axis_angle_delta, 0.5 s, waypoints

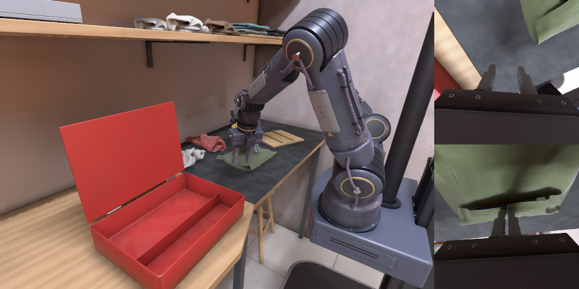R 460 -77 49, -37 4 -93, -11 -99 1, 6. L 418 135 93, 14 -10 -98, -58 -81 0, 40. Base. Camera 57 845 471, 51 -77 -38, -83 -56 2

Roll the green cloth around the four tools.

right position: 1.2 -0.2 -0.3; rotation: 0.16 0.98 0.09 7.2; gripper: 0.6
left position: 0.0 -0.1 0.0; rotation: 0.25 0.52 0.82 0.5
base: 0.0 -0.1 0.0
